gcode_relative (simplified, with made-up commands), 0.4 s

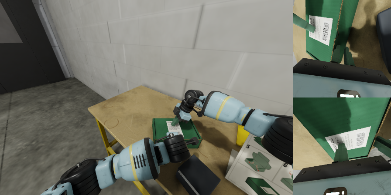R 646 -163 874, 2 36 -93, -100 -1 -2, 0. L 524 -128 846, 58 -15 -80, -81 -2 -58, 14. Base. Camera 207 0 1325, 86 0 -52, 0 -100 0

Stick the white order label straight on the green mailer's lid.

T1 G91 G1 X-26.4 Y-1.5 Z-0.4 A3.8 B0.1 C0.1 S0.4
T2 G91 G1 X0.0 Y0.0 Z0.0 A0.0 B0.0 C0.0 S14.0
